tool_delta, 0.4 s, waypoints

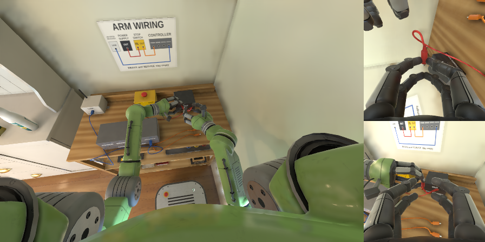R 43 488 377, -41 34 84, 90 0 44, 29, tips 18 -23 147, 18 22 147, -18 22 146, -18 -22 147. L -13 539 456, 77 37 52, -33 93 -18, 5, tips 18 9 145, 18 -11 146, -18 -4 145, -18 4 145. Base. Camera 729, 0 85 53, 100 0 0

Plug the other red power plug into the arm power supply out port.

R502495539503502499501t500500500i500500500m500500500r500500500 L500500500500500500495t500467477i500547462m500542463r500457462 B500500500
